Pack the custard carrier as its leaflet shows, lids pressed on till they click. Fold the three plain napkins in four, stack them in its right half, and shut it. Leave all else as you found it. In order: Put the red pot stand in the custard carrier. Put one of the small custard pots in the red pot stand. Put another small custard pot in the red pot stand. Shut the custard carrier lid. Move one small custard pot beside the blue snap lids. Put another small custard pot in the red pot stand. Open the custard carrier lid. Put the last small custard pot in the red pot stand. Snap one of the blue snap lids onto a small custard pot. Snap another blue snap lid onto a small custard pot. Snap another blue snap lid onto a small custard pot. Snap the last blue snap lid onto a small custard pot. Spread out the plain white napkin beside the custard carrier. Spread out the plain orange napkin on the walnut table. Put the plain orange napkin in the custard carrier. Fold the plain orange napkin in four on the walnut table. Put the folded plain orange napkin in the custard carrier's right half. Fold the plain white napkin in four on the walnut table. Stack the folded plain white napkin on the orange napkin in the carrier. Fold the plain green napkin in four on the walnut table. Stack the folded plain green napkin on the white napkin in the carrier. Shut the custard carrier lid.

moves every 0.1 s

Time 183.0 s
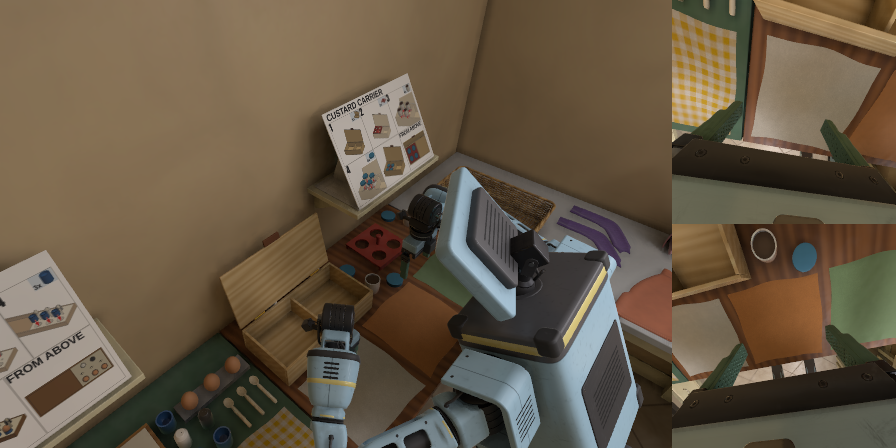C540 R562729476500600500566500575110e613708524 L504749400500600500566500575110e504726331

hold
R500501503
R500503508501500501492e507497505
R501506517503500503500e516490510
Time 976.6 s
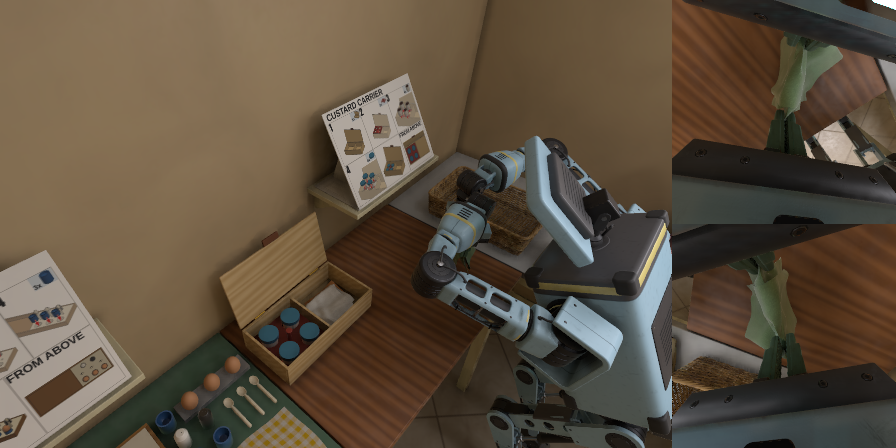C540 R607745529497600496400497508009e679685563 L607745506498600508600502492002e564697438

R498496500501515500500 L486496501501515502500
R498496500501515500500 L486496502501515501500
R497497499501515501500 L485498502501515501500
R496498499501515501500 L485498503501514501500
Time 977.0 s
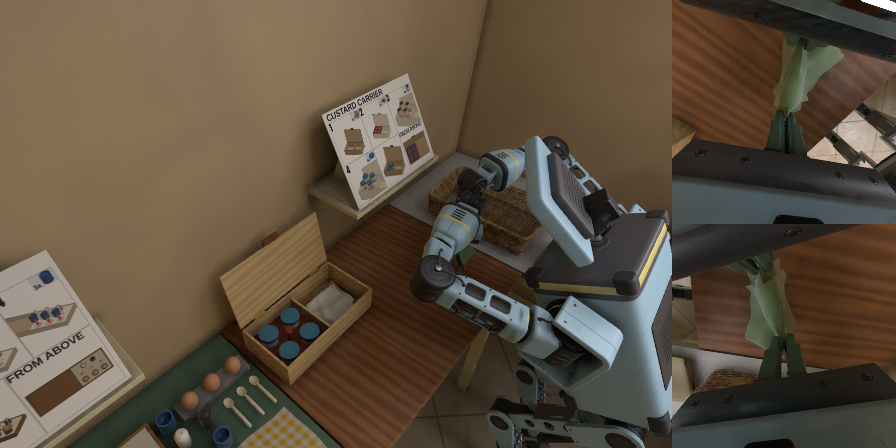C540 R606743529496600498404496528009e679682562 L601744506498599510596504472002e563697435

R496498498502514500500 L485498503501514501500
R495498498502514500500 L485498503501515501500
R495498498501515501500e497492493 L485498503501515500500
R496498498501514501500 L485498504501514500500
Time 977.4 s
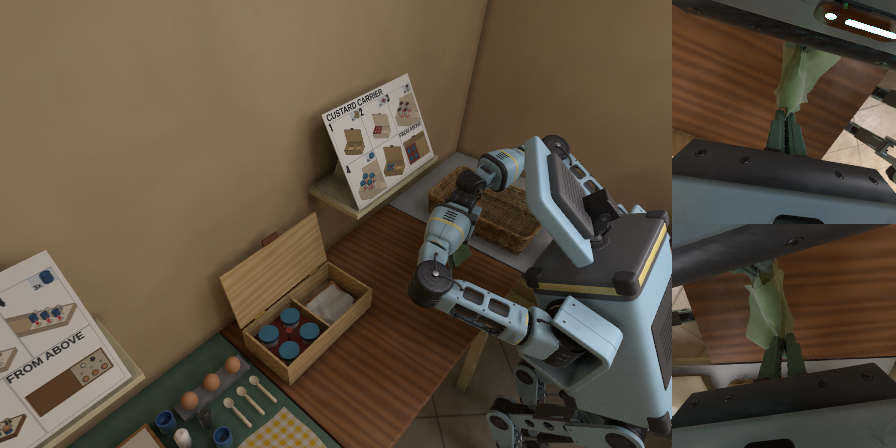C540 R604742528495600502414495551009e677679559 L594743508501599512586505449002e561699432

R497499499501513500500 L486499503501513501500
R497499499501512500500 L488499503501511501500
R497499499501509500500 L490499502501509501500
R498499499501506500500 L493499502501507500500
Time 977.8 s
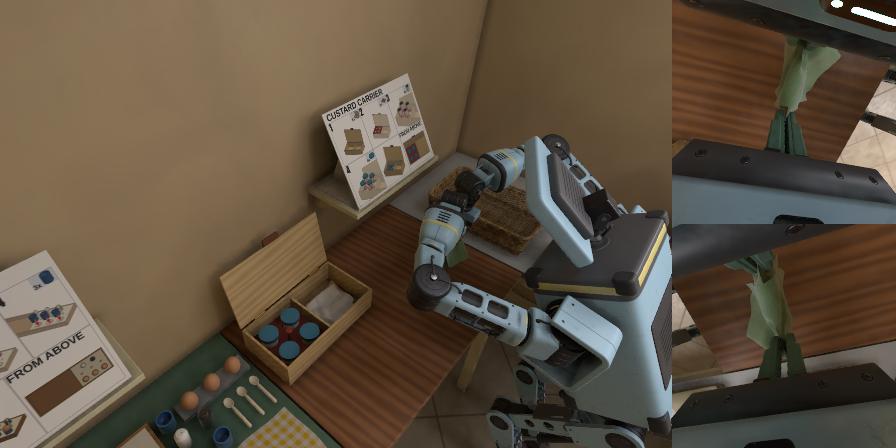C540 R603742527495600504423494564009e676678557 L589743509502599513576507436002e561701431

R499499499501504500500 L496499501501504500500
R500500500
L500500500
hold
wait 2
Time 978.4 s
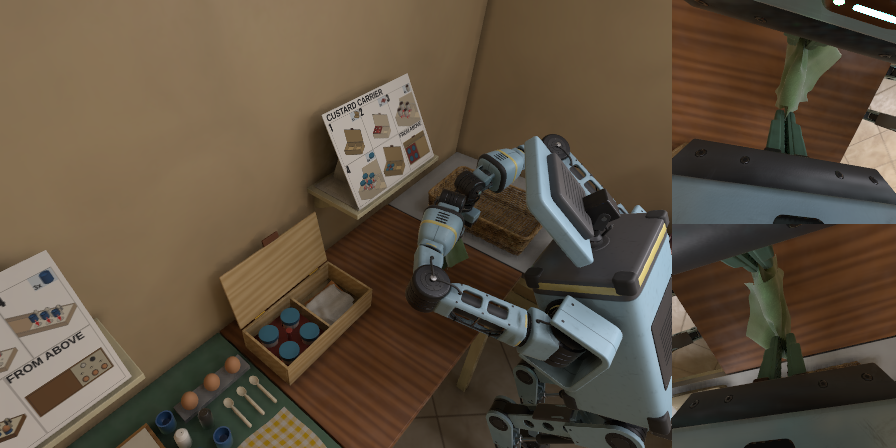C540 R603742527495600505425493566009e676677556 L588742509502599514575507434002e560701430

B500503500
B500507500
B500510500
B500513500
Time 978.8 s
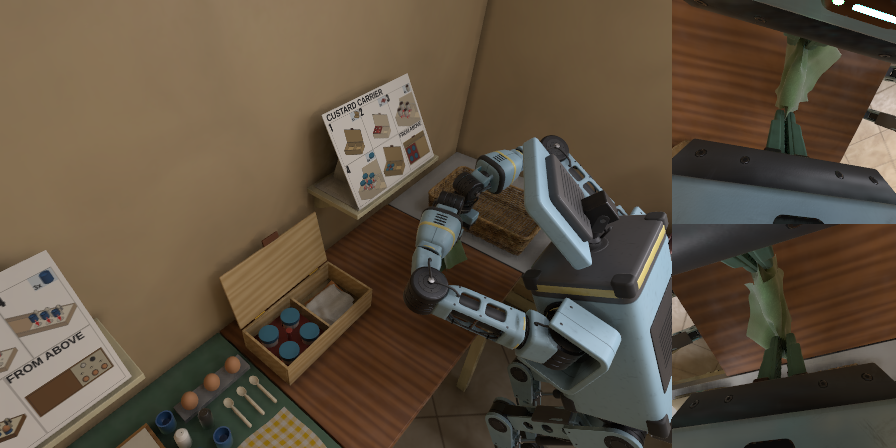C540 R601742525495600505425493566009e674677554 L586742507502599514575507434002e559701429

B500517500
B500520500
L499500499500501500500 B500522500
B500525500
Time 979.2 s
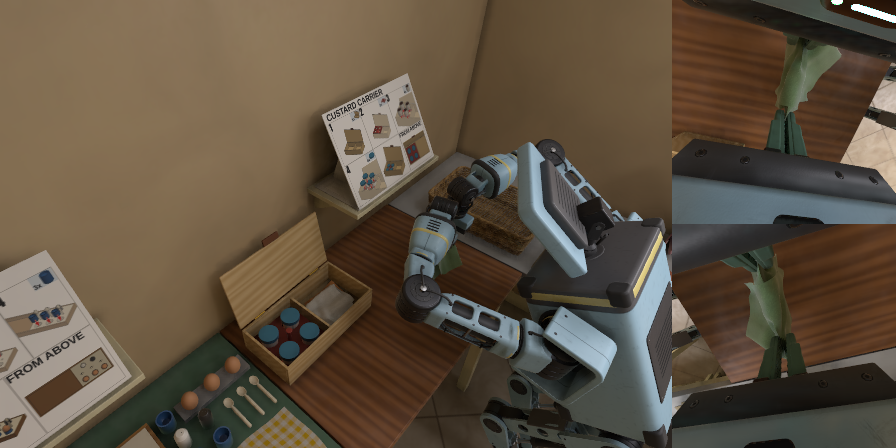C540 R595742518495600505425493566009e668677548 L580742500502599513575508434002e553701422

B501528500
B501530500
B500532500
B500534500
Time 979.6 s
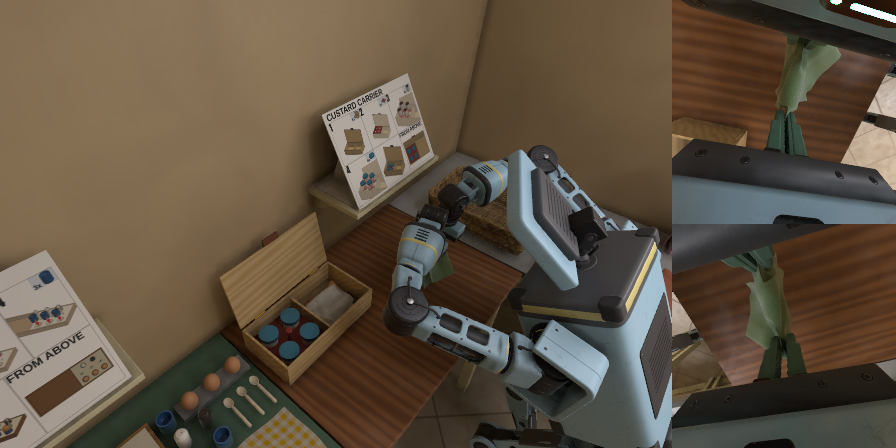C540 R585742508495600505425493566009e659677538 L571743490502599513575507434002e544701413

B500535500
B500536500
B500538500
B501538500
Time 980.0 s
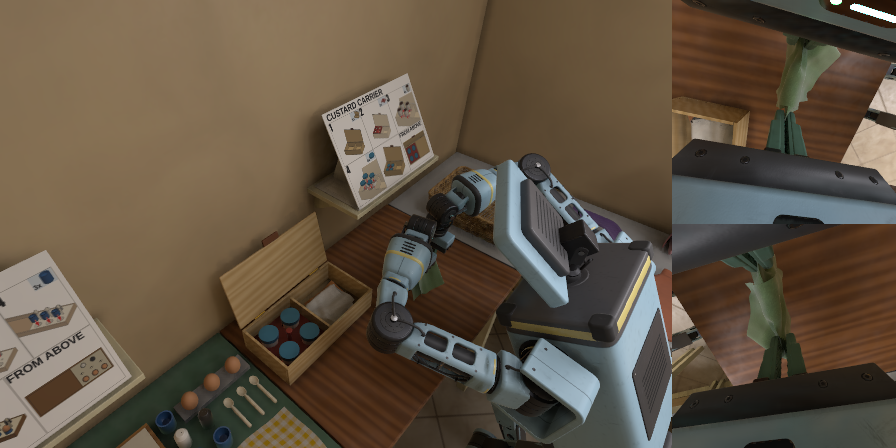C540 R575742495495600505425493566009e649677526 L560742477502599513574507434002e534701400

B501538500
B500538500
B500538500
B500537500
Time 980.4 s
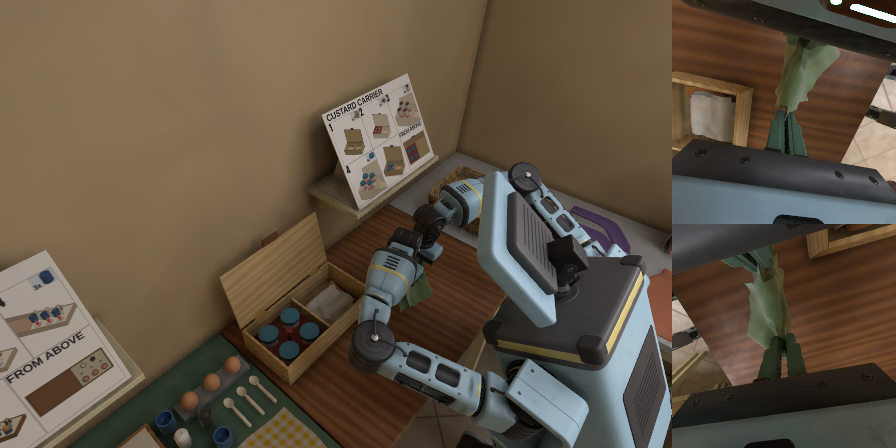C540 R565742484495600505425493566009e637677513 L550742466502599513575507434002e522701388

B500536500
B501535499
B501533499
B500531500
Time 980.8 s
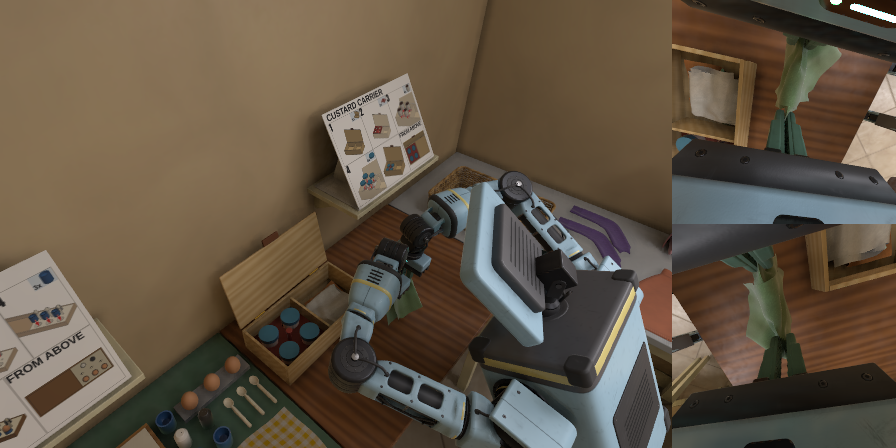C540 R553742472495600505425493566009e627677502 L539743454502599513574507434002e512701376

B500529501
B500526500
B500523500
B500521500
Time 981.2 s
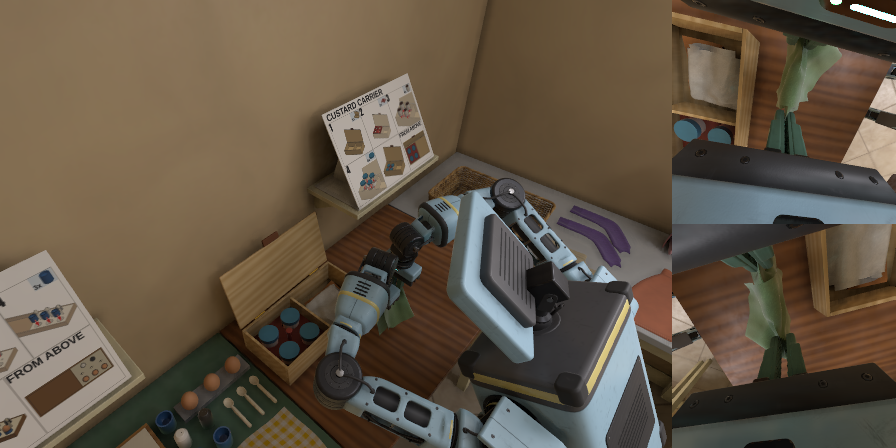C540 R546742463495600505425493566009e619677493 L531742445502599514574507434002e504701367

B500518500
B500515500
B500511500
B500508500
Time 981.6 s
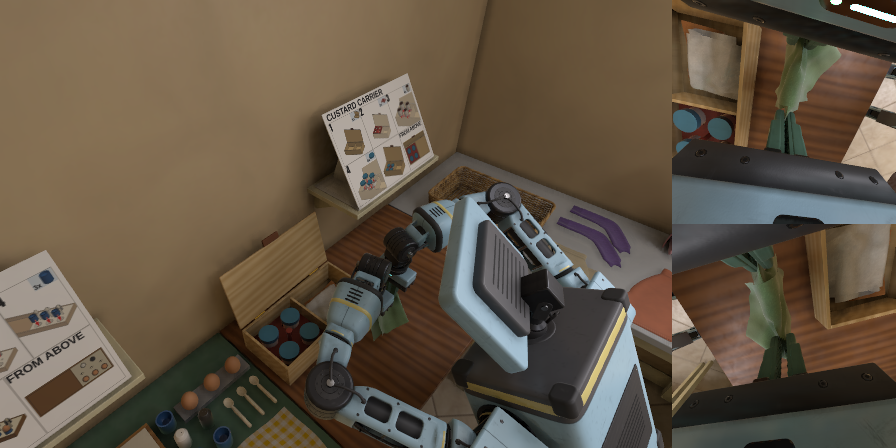C540 R542742458495600505425493566009e615677488 L527742441502599514574507434002e499701362

B500504500
hold
hold
hold
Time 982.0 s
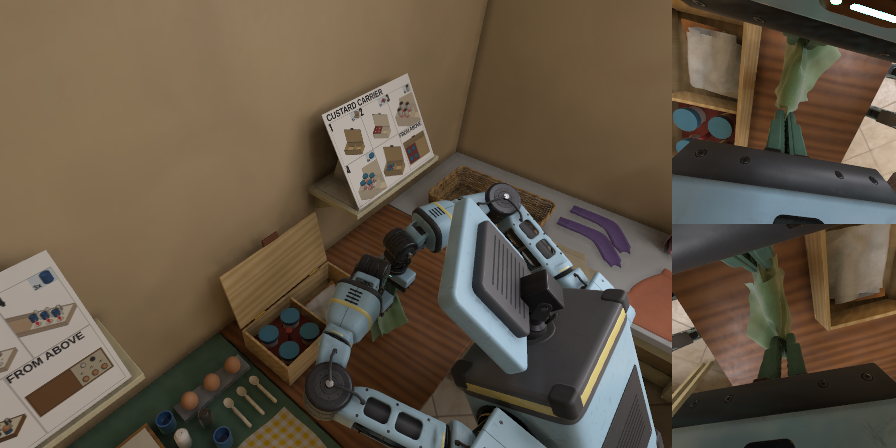C540 R541742458495600505425493566009e614677487 L527742440502599513574507434002e499701362

hold
hold
hold
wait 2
R498501501 L498501501
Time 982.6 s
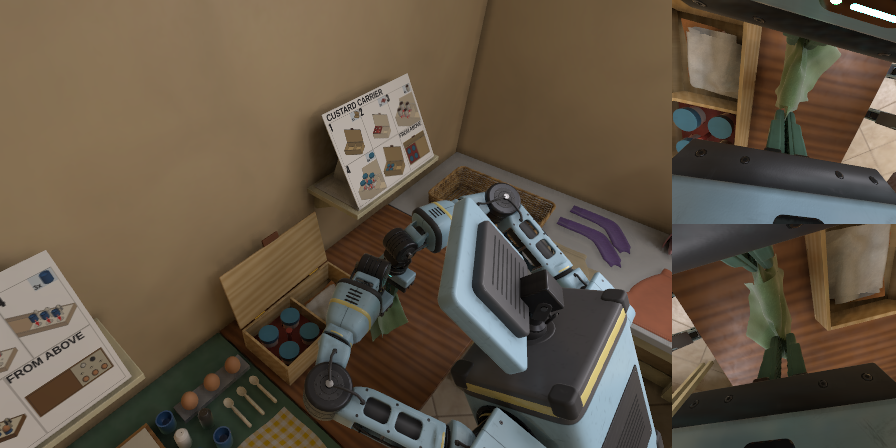C540 R541742458495600505425493566009e614677487 L527742440502599513574508434002e499701362

R496502502 L496502502
R493503504500500501500 L493503504501500500500
R490504506501500502500 L489504506502500501500
R487505507501500502500 L486505507
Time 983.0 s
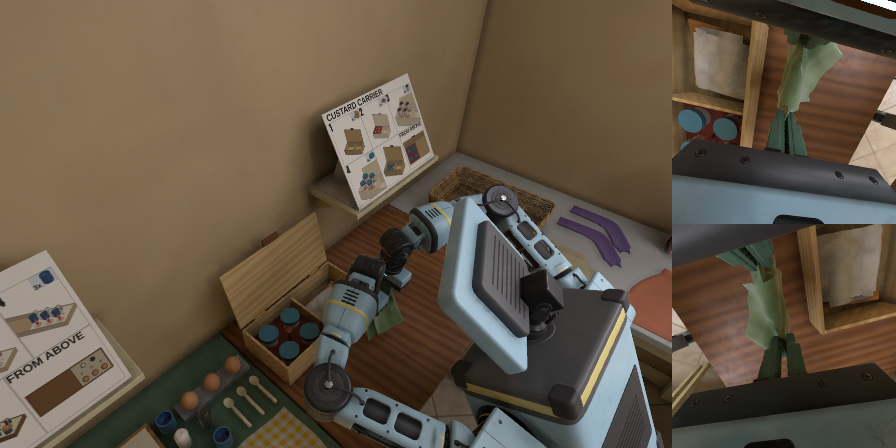C540 R538743460494600506425491566009e613678487 L523744442501599515574509434002e499702362

R484506508501500502500 L484506508502500501500
R483507510501500503500 L483507509
R484507510 L483508510502500501500
R485507510501500502500 L484508511503500501500
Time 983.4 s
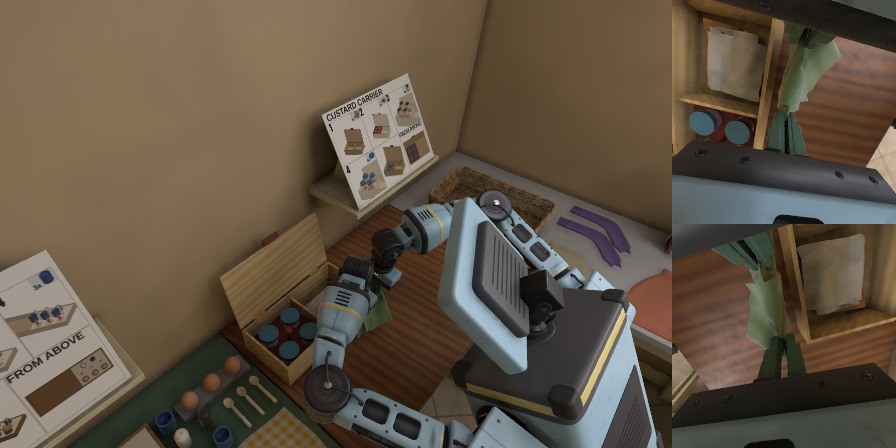C540 R530746464491599507425489566009e609682486 L516747447500598518574512434002e498705362

R486508511501500503500 L485507510503499501500
R486508511502500503500 L486507510502499502500
R487508511 L487508511501500502500
R487508511502500502500 L488508511502500502500e502500506
